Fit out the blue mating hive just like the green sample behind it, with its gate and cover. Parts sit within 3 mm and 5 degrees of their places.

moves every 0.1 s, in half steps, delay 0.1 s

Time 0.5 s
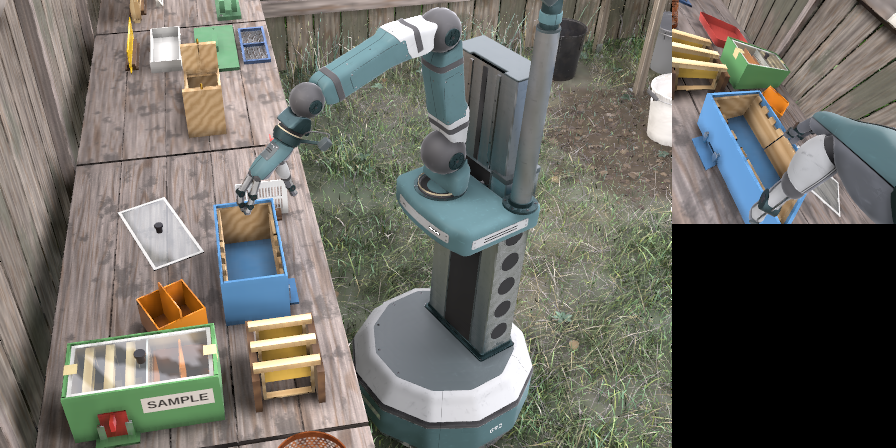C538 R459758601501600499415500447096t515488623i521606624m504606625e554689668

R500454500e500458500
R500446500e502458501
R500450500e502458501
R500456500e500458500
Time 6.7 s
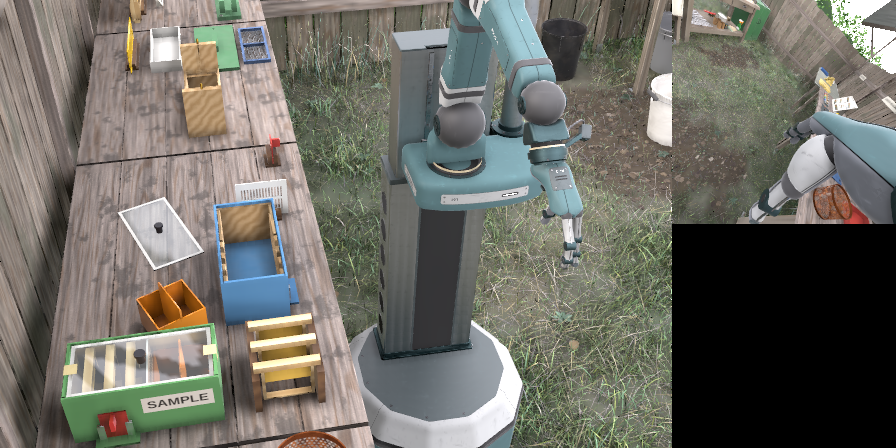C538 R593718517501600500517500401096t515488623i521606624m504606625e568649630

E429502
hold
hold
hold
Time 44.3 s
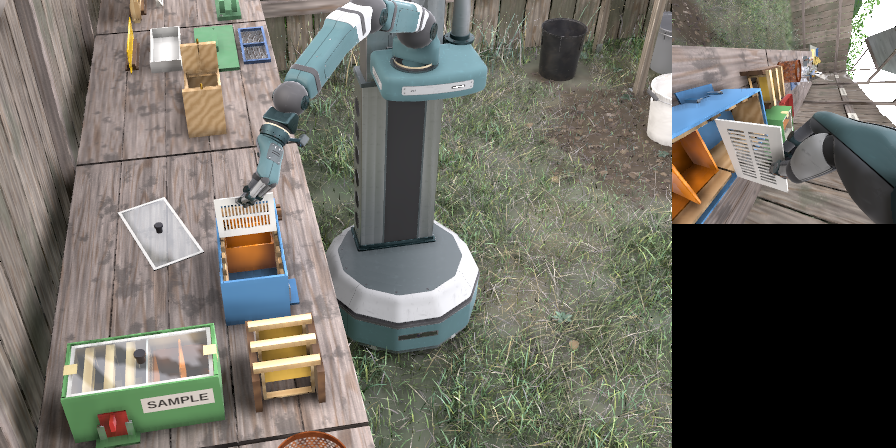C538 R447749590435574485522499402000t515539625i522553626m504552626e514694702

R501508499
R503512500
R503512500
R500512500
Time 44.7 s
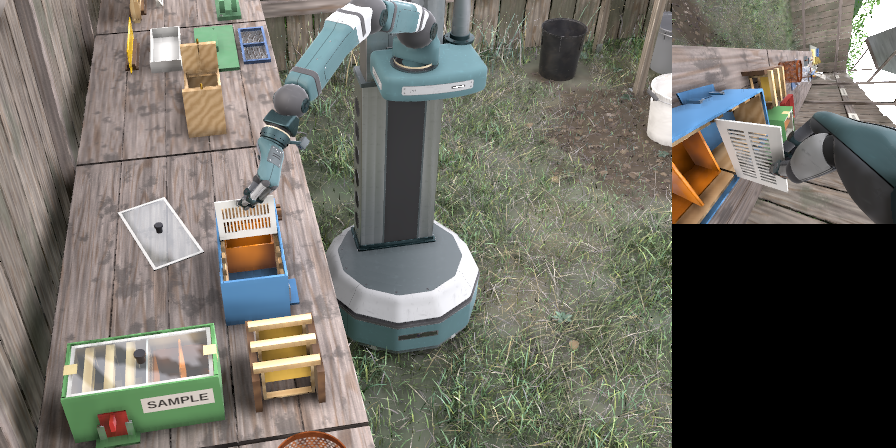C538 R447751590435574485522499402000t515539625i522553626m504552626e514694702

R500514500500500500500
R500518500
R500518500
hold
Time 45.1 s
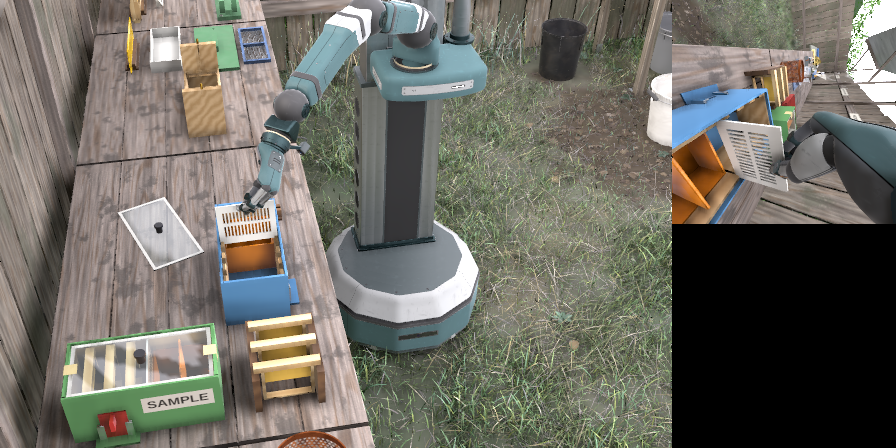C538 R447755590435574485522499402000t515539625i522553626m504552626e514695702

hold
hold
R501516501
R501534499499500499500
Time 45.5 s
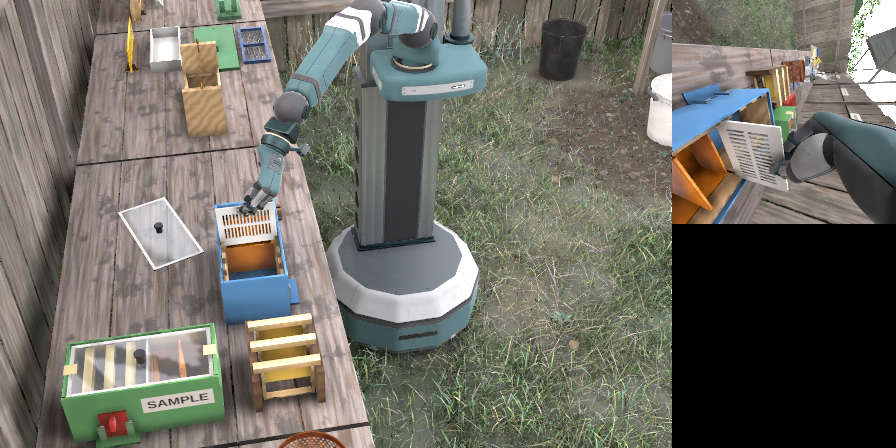C538 R447756590435574485522499402000t515539625i522553626m504552626e514696702

R501546499
R501550499t500509497m500496498
R500556500
R500558500
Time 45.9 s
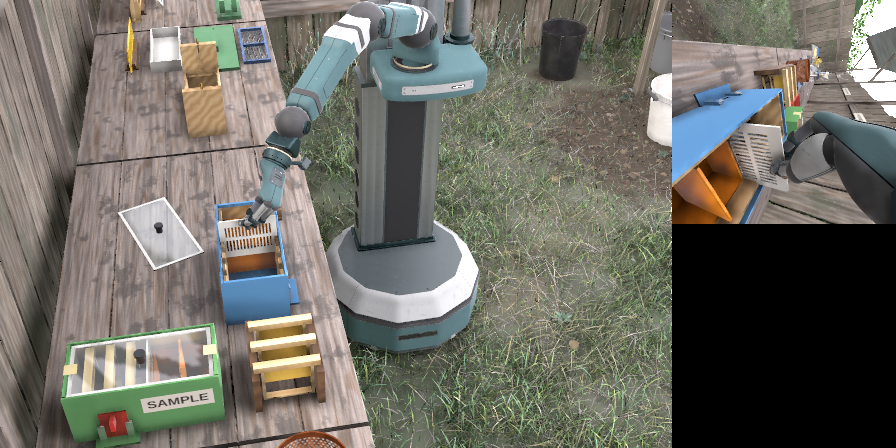C538 R448766590435574484522498402000t515538625i522552626m504552626e513699700

R499552499
R500540497
R500532497
R500526497t501507498i499497499m501497499
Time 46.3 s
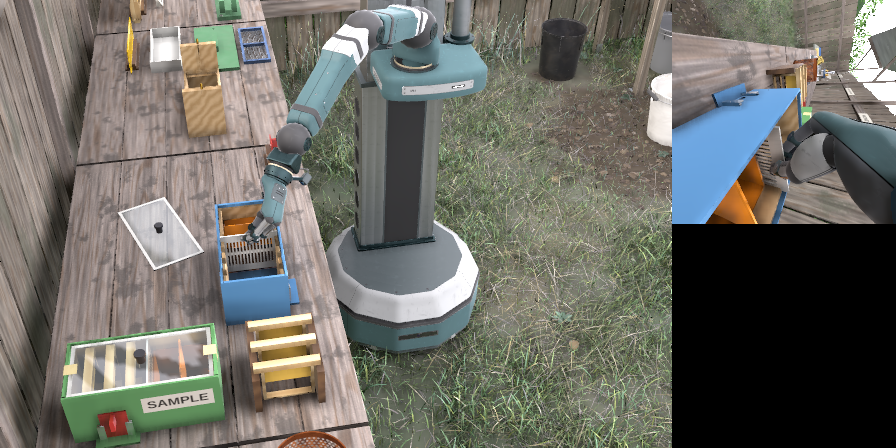C538 R448775590435574485522499402000t515538625i522552626m504552626e512704699

Rt500503500i500499500m500499500
R500506500t500499500i500501500m500501500
Rt500497500i500503500m500503500
Rt500495499i500507500m500505499
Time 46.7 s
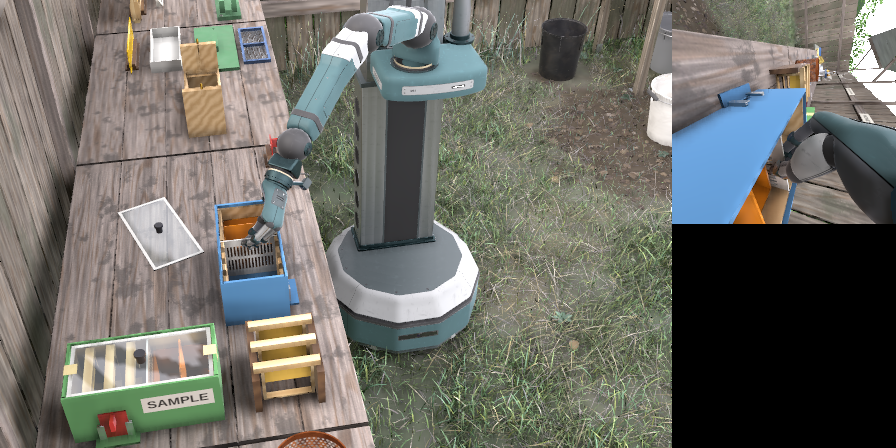C538 R448779590435574484522498402001t515537625i521553626m504553626e512705698

Rt500491499i500511500m500511499
Rt500495500i500508500m500509500
Rt500498500i500504500m500505500
hold
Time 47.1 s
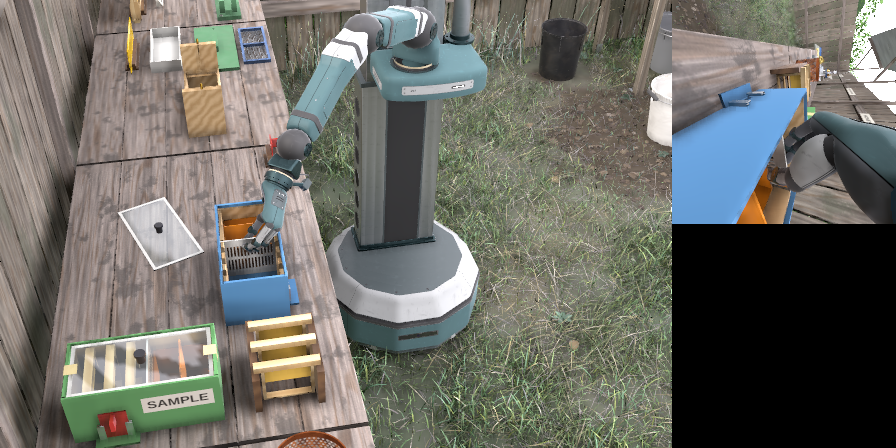C538 R448779590435574484522499402018t515530625i521563626m504563625e512705698

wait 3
R500476500
R502452504
R514444526
R529450551t500496500i500504500m500505500
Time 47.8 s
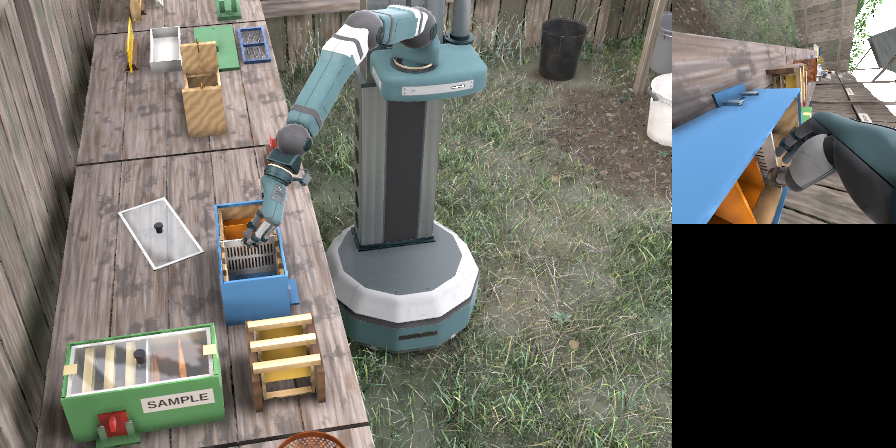C538 R448774590435574484522498402018t515530625i521563626m504563625e512702699

R545466581499498501500
R557484604500498503500
R563500615501498501500
R565510616501498501500
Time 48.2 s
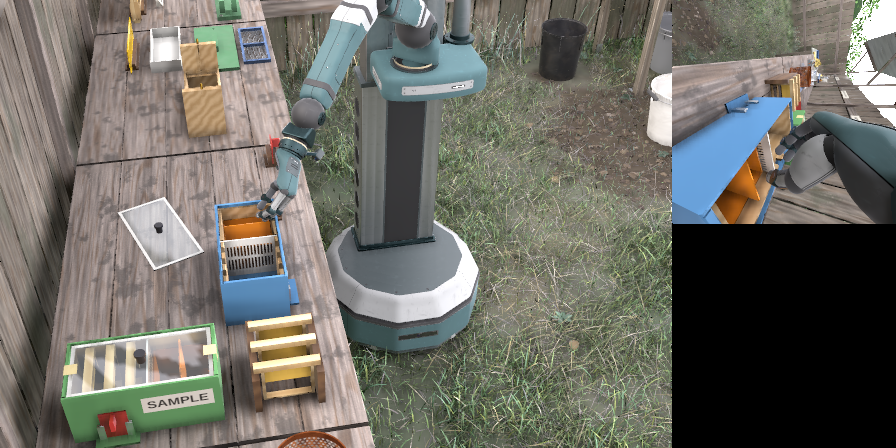C538 R457766606434573483523498403025t515527625i521567626m504567625e518681709

R563518615501498501500
R560524612501498501500
R554532604
R548534590501498501500
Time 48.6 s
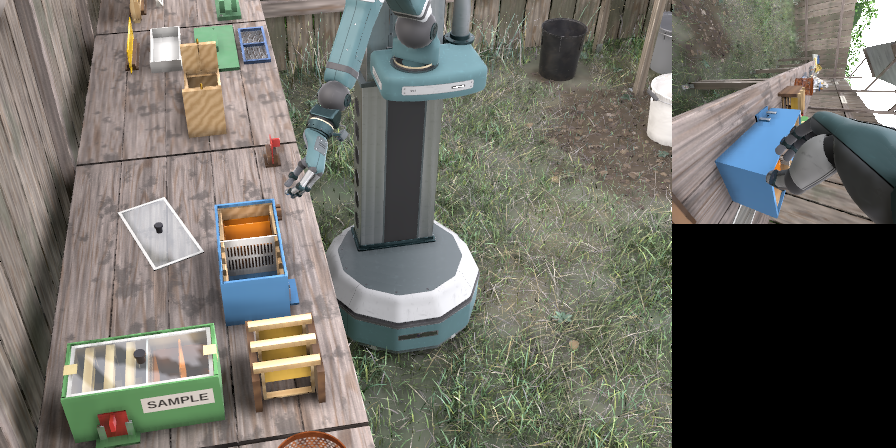C538 R471769631433572482524498403026t515526625i521567626m504568625e526666722

R534530566
R522522544503500500500
R511514524
hold
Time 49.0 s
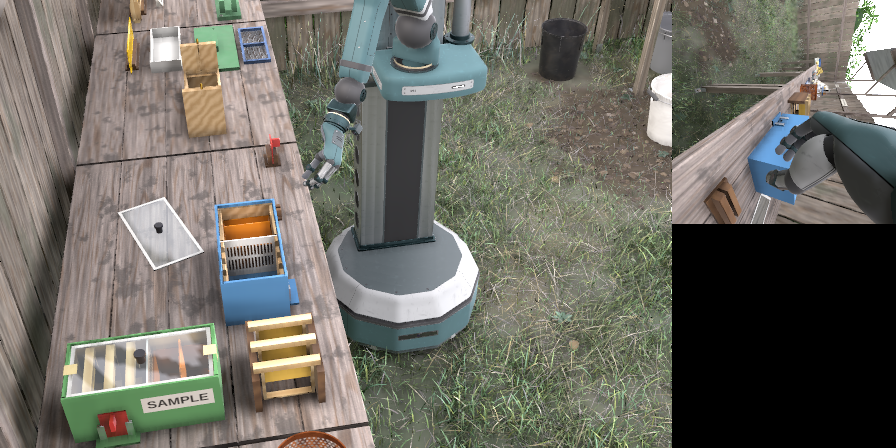C538 R479775645432571481525499403026t515526625i521567626m504568625e528663727

hold
hold
B497500500
B488500499
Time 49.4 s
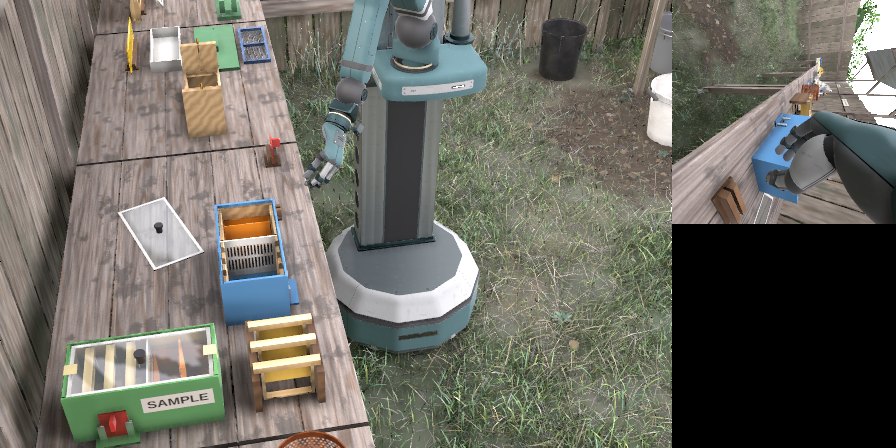C538 R480776646433572482525500403026t515526625i521567626m504568625e528662727

B476500498
B464500498
B454500497
B445500496
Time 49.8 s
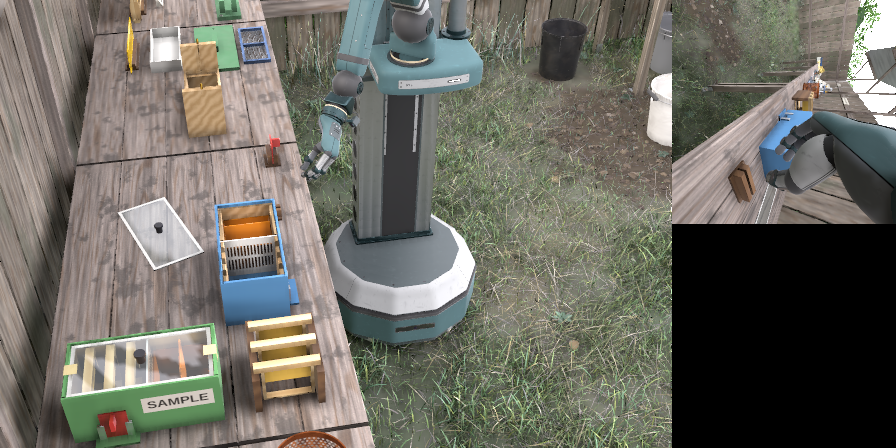C538 R477776658432572483525500403026t515526625i521567626m504568625e526663736

B440500495
R500498503 B437500495
B436500495
R500500500 B438500496
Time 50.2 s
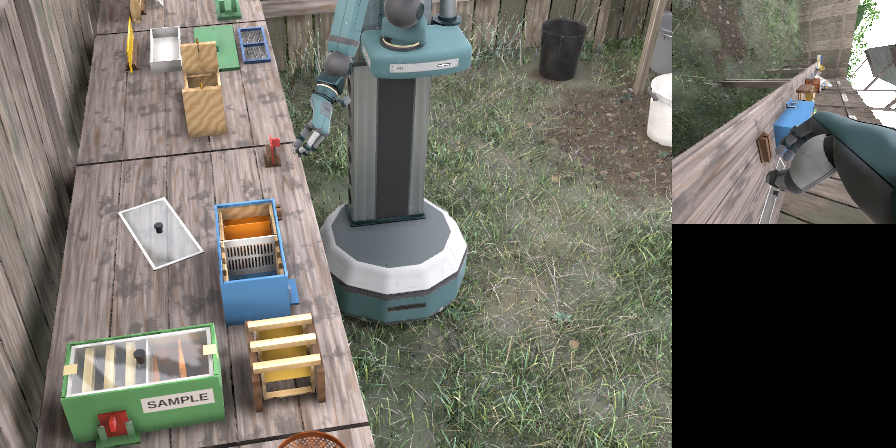C538 R470776685432572483523500403026t515526625i521567626m504568625e521662761

B444500496
B452500496
B461500497
B471500498
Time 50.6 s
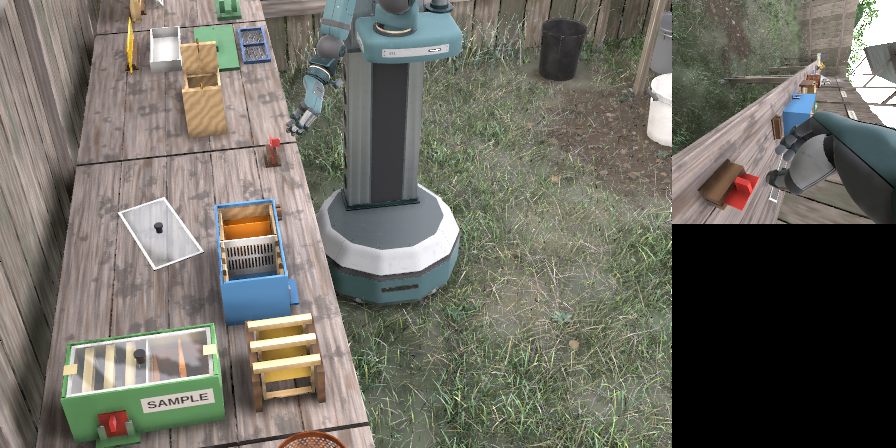C538 R465776709432572484522499403026t515526625i521567626m504568625e516662786

B484500499
hold
hold
hold
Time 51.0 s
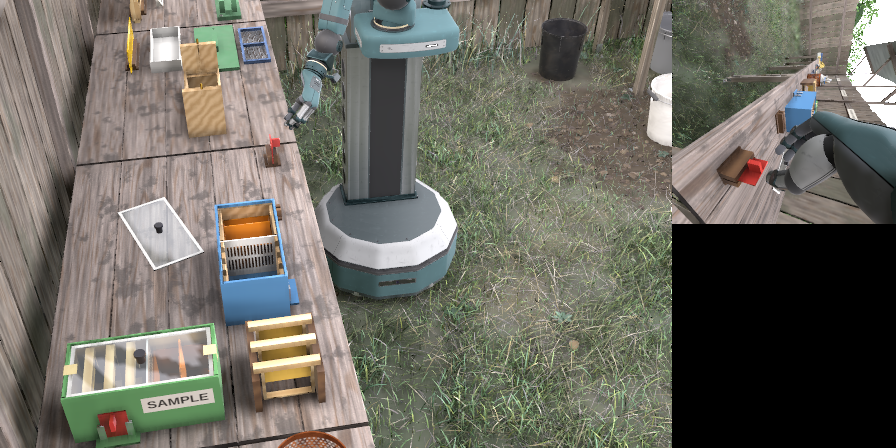C538 R464776715432572484522500402026t515526625i521567626m504568625e515662794

hold
hold
hold
hold
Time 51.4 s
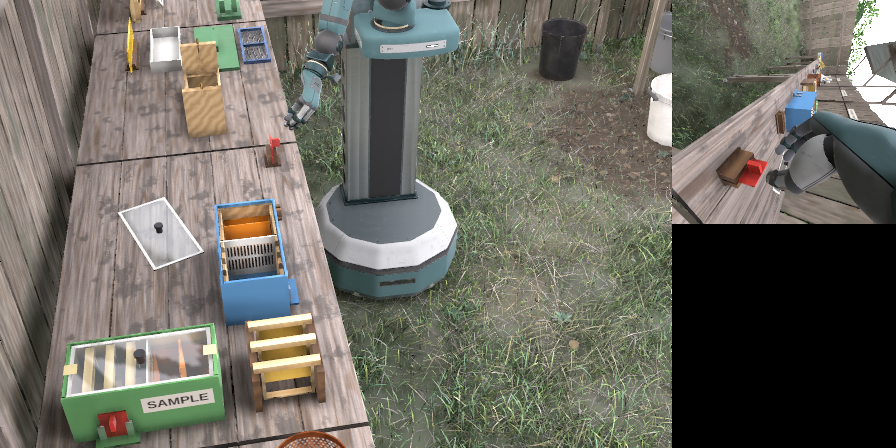C538 R464776715432572484522500402026t515526625i521567626m504568625e515662794

hold
hold
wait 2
R490518494
R479538487500502503500
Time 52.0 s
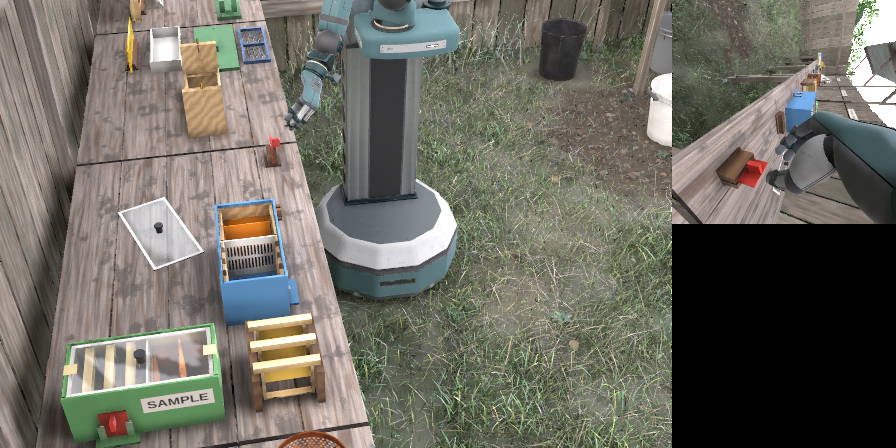C538 R464776715432572484522500402026t515526625i521567626m504568625e515662794

R470552482
R469554481499502502500t500504500i500496500m500496500
R472542487499502502500t501506499i500496499m500498500
R478528492500502500500t500503500i500497500m500496500
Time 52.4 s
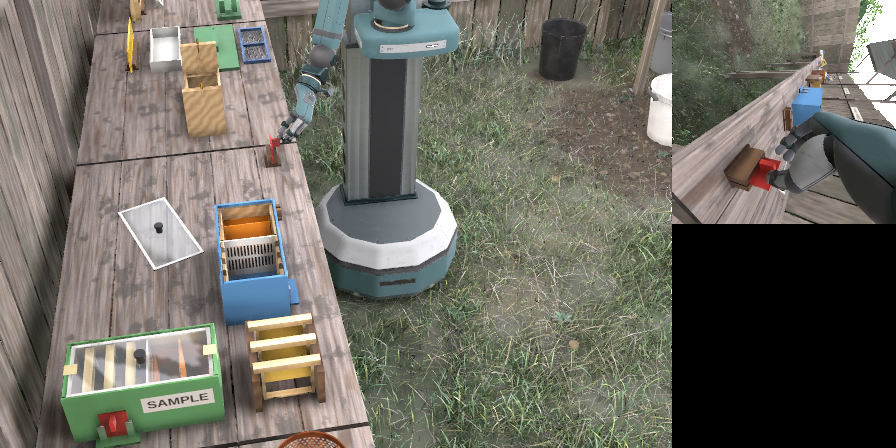C538 R458786712431571485521500402025t515527625i521566626m504567625e509670786

R489514498500502500500t500501500
hold
hold
R497500500
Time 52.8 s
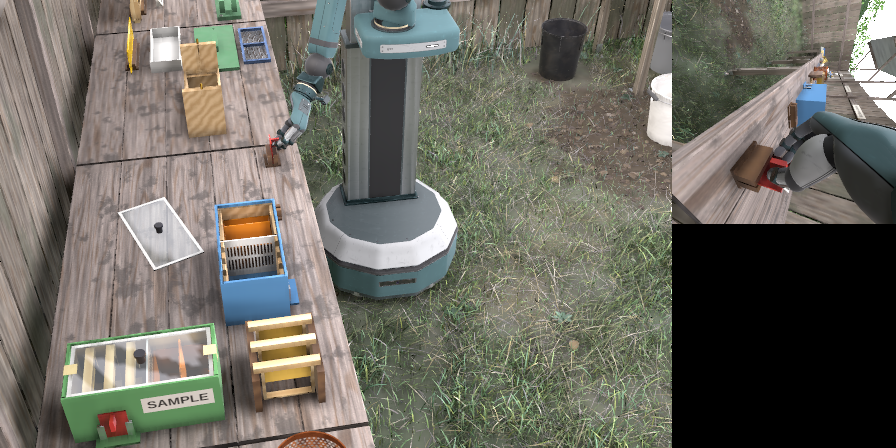C538 R455790711431571486519500402018t515530625i521563626m504563625e507673784

hold
Rt500505500i500494500m500495500
hold
Rt500505500i500493500m500495500
Rt500505500i500493500m500495500
Rt500500499i500493499m500495500
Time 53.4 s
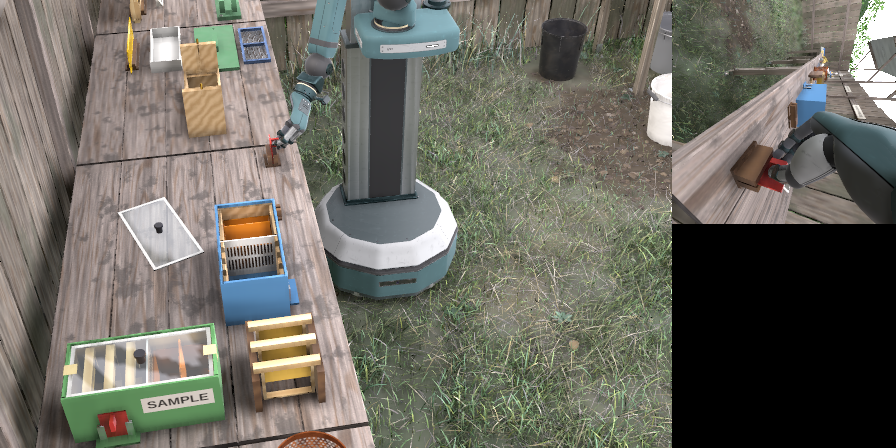C538 R455790711431571486520500402009t515534625i521557626m504559625e506673784

Ri500498499m500495500
Rt500500499m500498500
Rt500508499i499495499m500501500
Rt501511498i499493499
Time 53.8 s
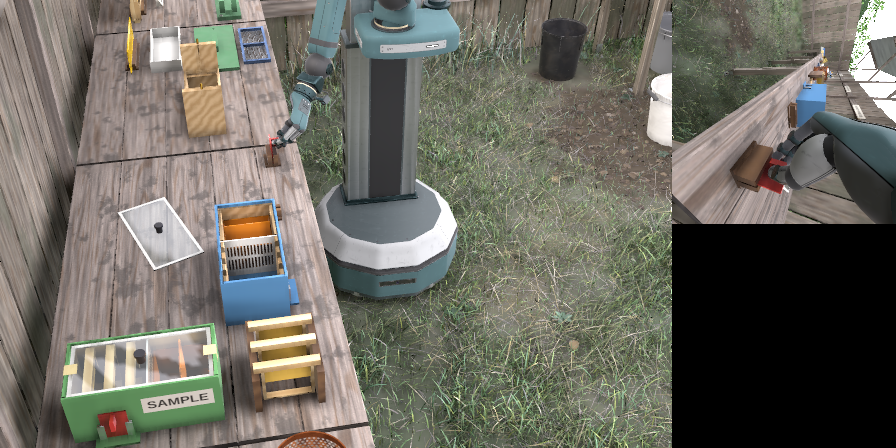C538 R455789711430571486519500402006t515533624i522554626m504553625e506673784

Ri499493498
Rt501508498m500499500
hold
hold
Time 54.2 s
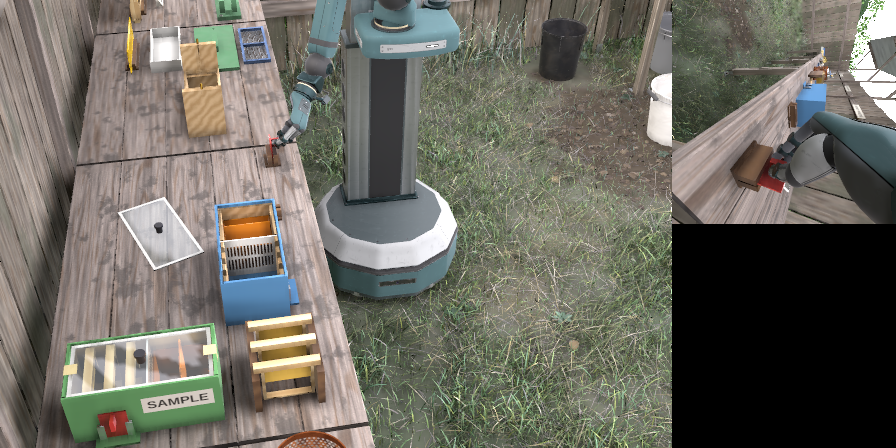C538 R455789711431571486519500402004t515535625i521554626m504555625e506673784

R498480499
R499458502
R503438518
R510432540500502500500t500507498i500494498
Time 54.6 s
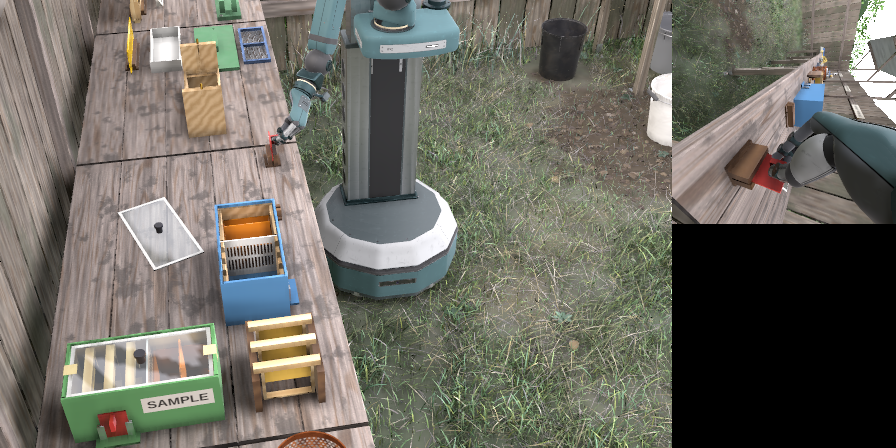C538 R455785711431571486519500402004t515535625i521554626m504555625e508671786

R521452574500504500500t500506498i500495498m500500499
R531478603499506502500m500499499
R530490607499508502500t501507498
R525494597500508500500t501508498i499495498
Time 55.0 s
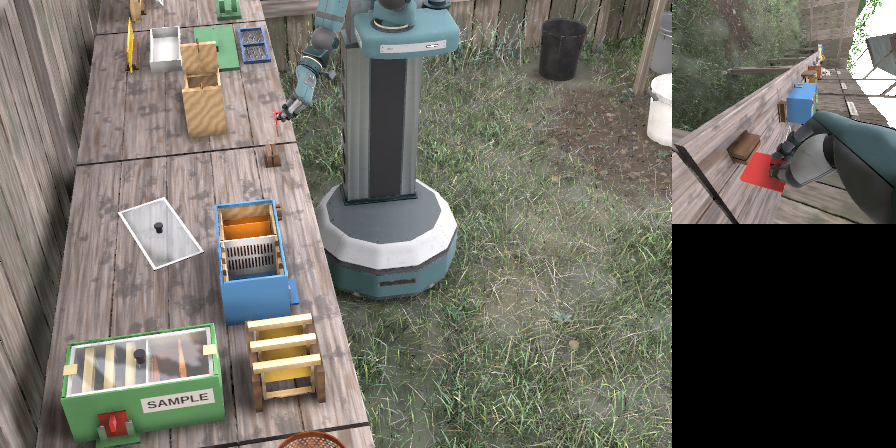C538 R459775726430570488517499401005t514535625i521553626m504556625e514660798

R519496574500506500500i499494498m500498499
R511498552500504500500
R504500527i500495498
Rt501506498
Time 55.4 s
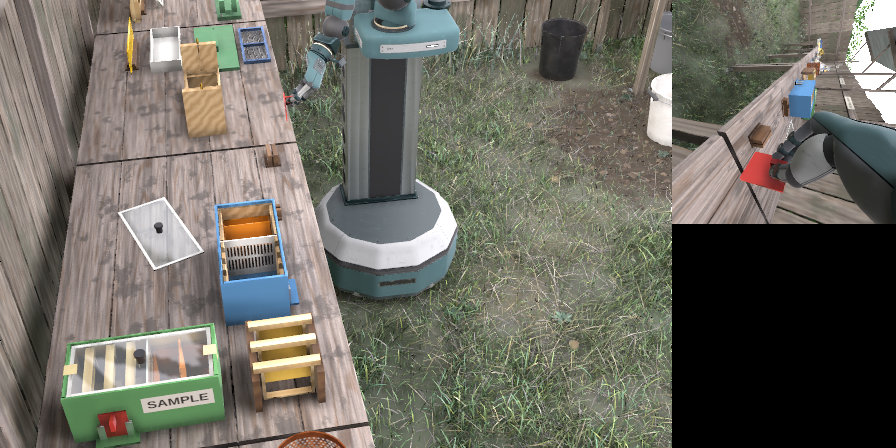C538 R464774742429570490512499401004t514535625i521554626m504556625e518656807

R499500502
Ri499495499
Rt502506499
R500500500500500500500
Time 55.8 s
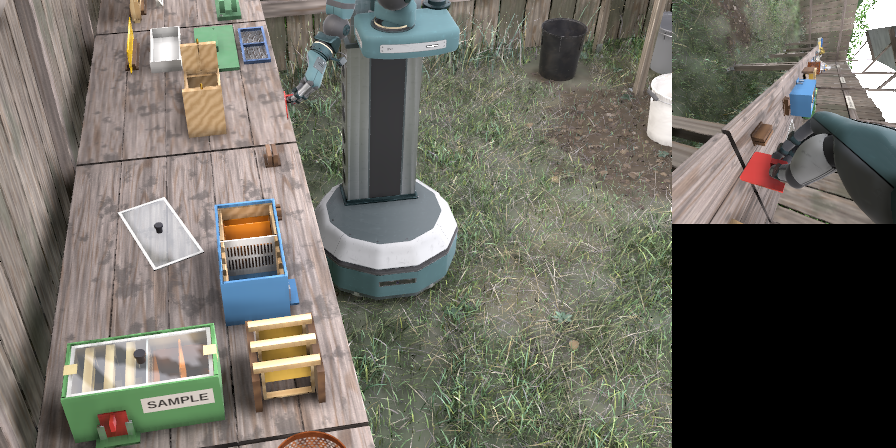C538 R464774743429570491512499401005t514535624i521554626m504555625e518655807

R497500500
hold
hold
hold
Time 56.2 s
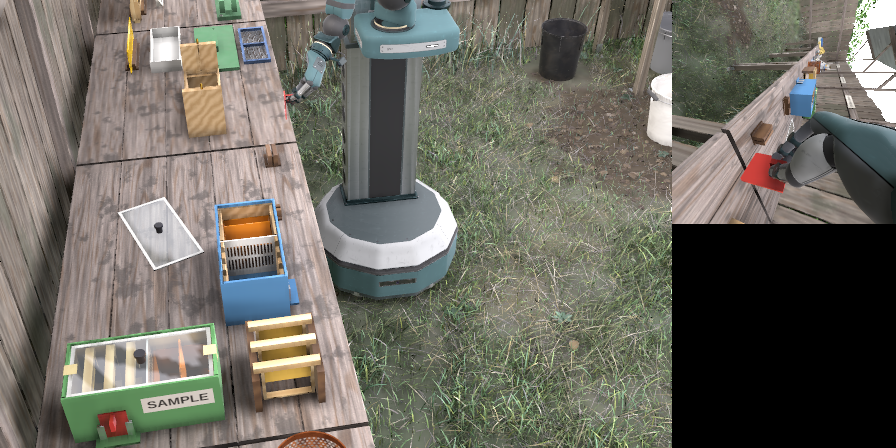C538 R464774743429570491512499401005t515535625i521554626m504555625e518655807

B502500500
B507500500
B515500501
B524500502
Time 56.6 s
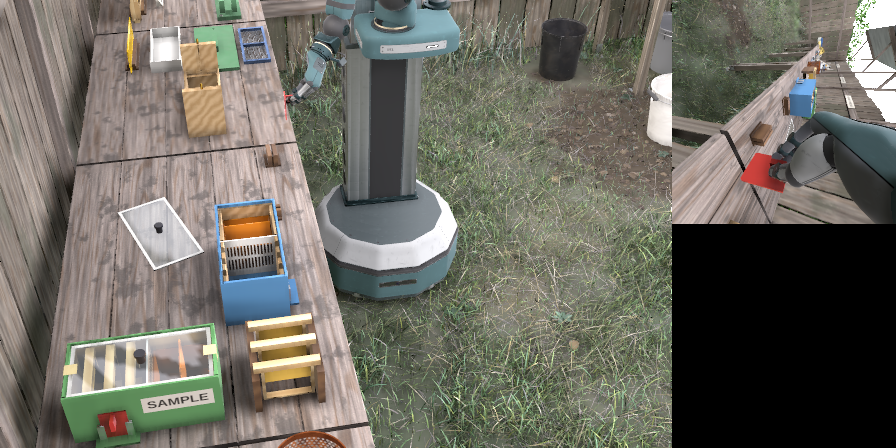C538 R464774742429570491512499401005t515535625i521554626m504555625e518655806

B531500503
B538500504
B545500504
B551500504
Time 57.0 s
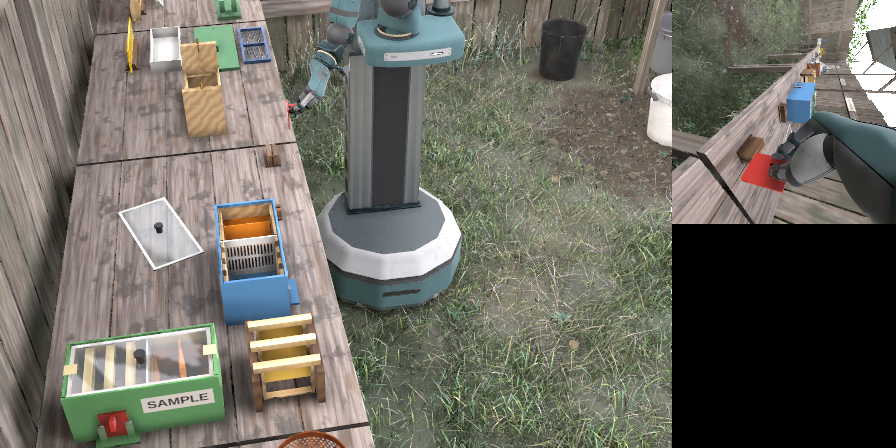C538 R467774727429570490513499401005t515535625i521554626m504555625e520655793

B557500505
B561500505
B565500505
B568501506
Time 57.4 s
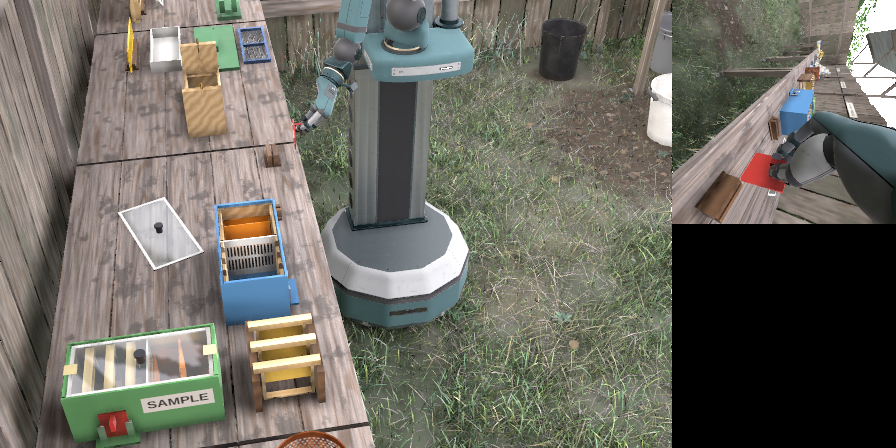C538 R473774701429570489514499401005t515535625i521554626m504555625e525655769

B570501506
B570500504
B571500503
B570501506
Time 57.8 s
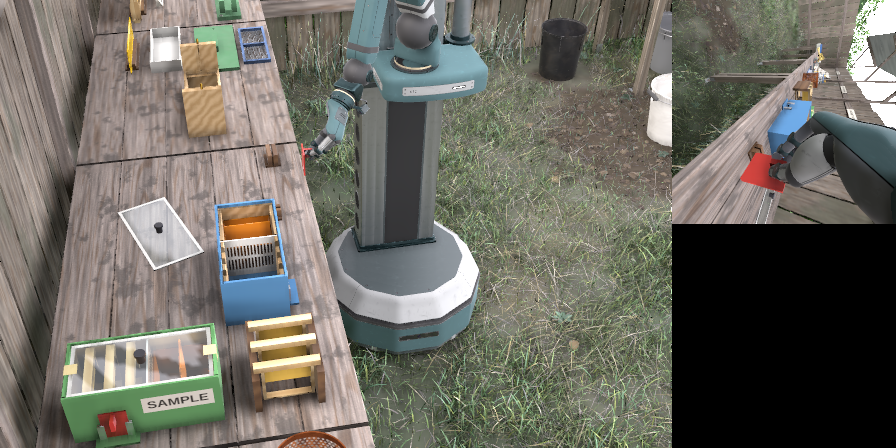C538 R480774670429570488515499401005t515535625i521554626m504555625e531655739

Rt501506498i500495498m500499500 B569501506
B566500504
B562500503
B557500505
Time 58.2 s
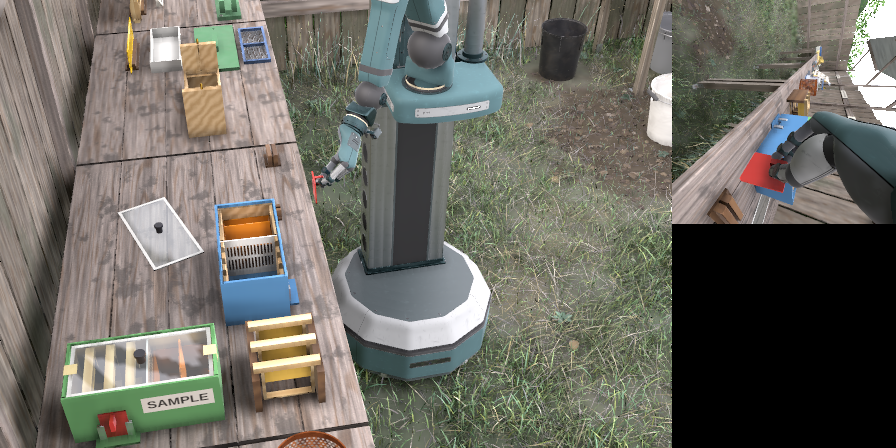C538 R488774639429570487517499401005t515535625i521554626m504556625e538655710

B553500505
B547500504
B540500503
B533500503
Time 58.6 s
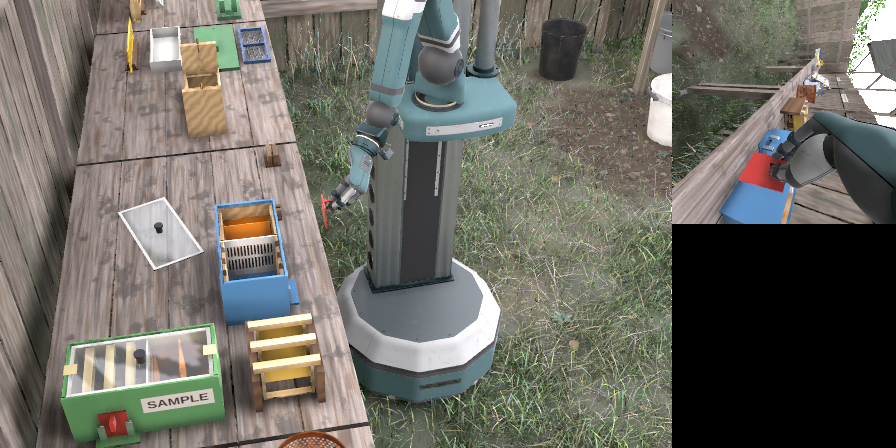C538 R494774619430570486518499402005t515535625i521554626m504556625e543655687

B526500502
B518500501
B510500501
hold
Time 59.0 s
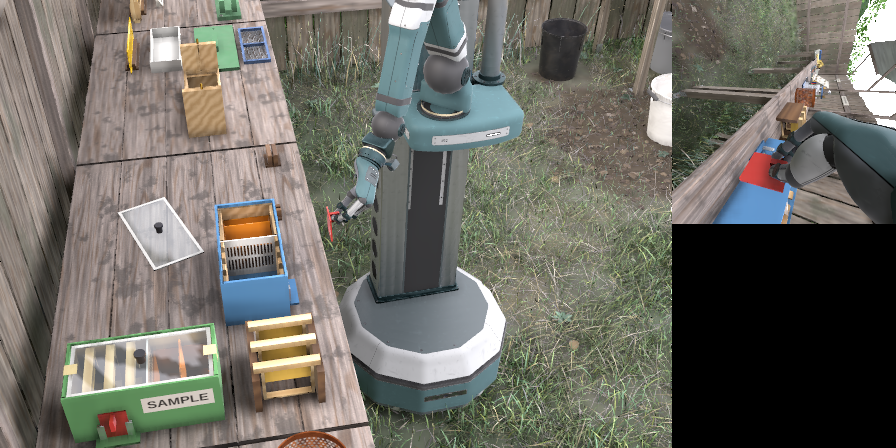C538 R497774607430570486519499402005t515535625i521554626m504556625e546655675

hold
hold
hold
R487500479
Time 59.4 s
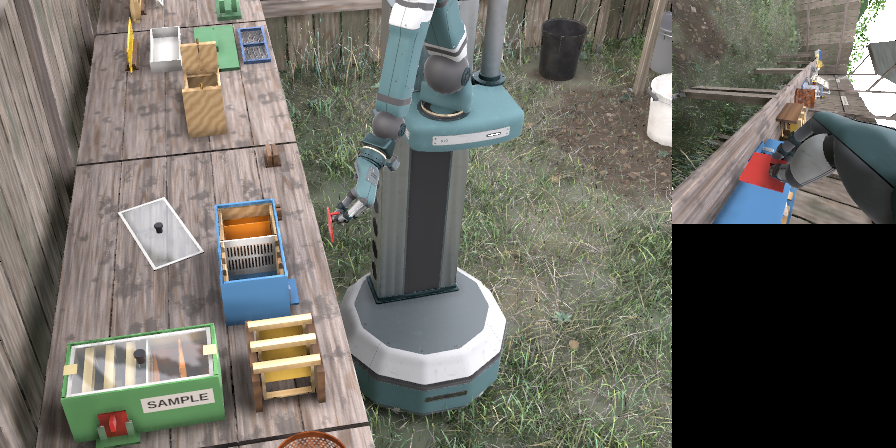C538 R497774607430570486519499402005t515535625i521554626m504556625e547655674

R471500455499502499500
R454500430496502499500
R446500416
R446498413497502500500
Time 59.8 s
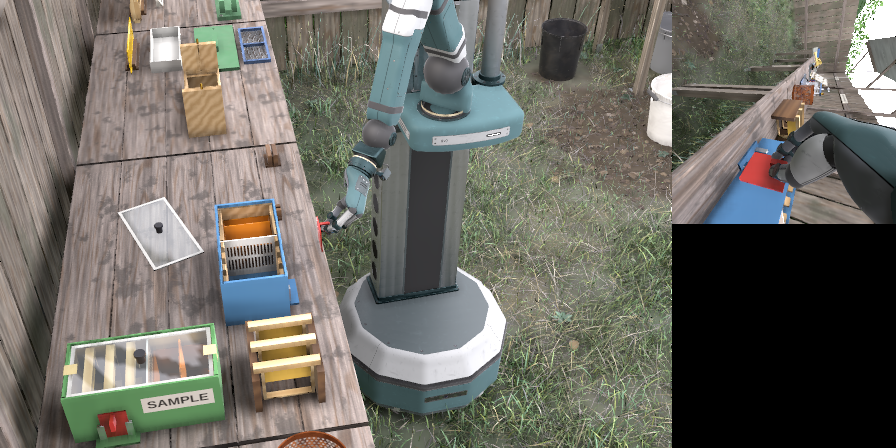C538 R490774595430570486518497402005t515535625i521554626m504556625e543658669

R451498421496502499500t501507498m500498499
R463498438t502508498i499494498
R476500456497500500500
R489500477t501507498i499495498
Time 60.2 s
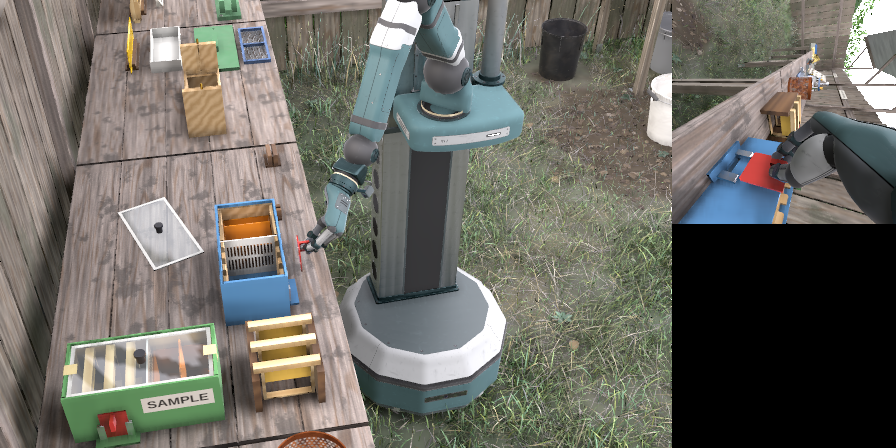C538 R480774580430570485516496401004t515535625i521554626m504555625e538664661

R497498492t501506498i500495498
hold
hold
Rt501506499
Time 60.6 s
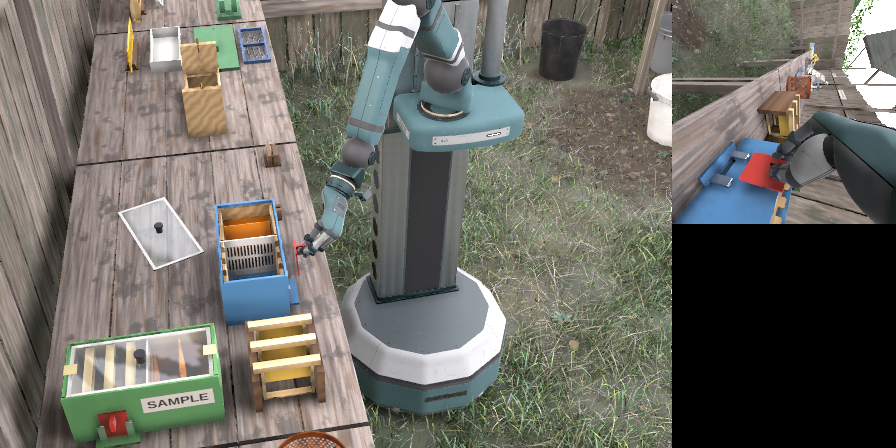C538 R479774578430570485517495402005t515535624i522554626m504555625e537666659

hold
hold
hold
hold
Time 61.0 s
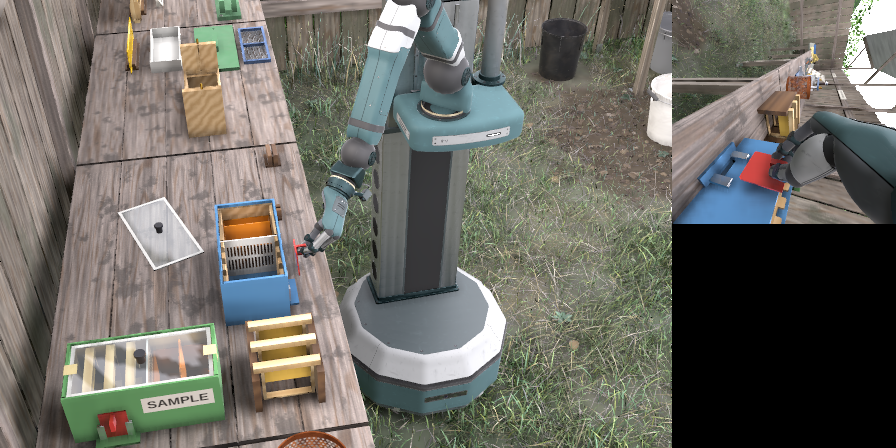C538 R479774578430570485517495402005t515535625i522554626m504555625e537666659

R503500500
hold
hold
hold
R491506497497498506500
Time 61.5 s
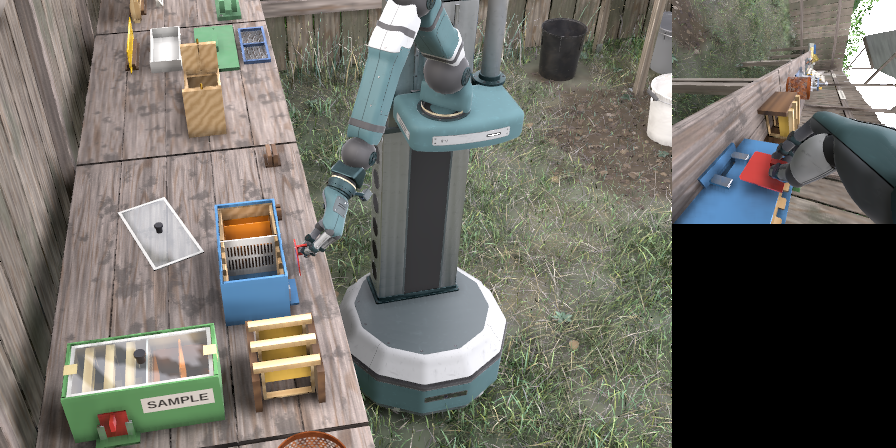C538 R480774578430570484517495402005t515535625i522554626m504555625e537666659

R482514496497498511500
R480516497497498511500
R484512499497498511500
R492506500
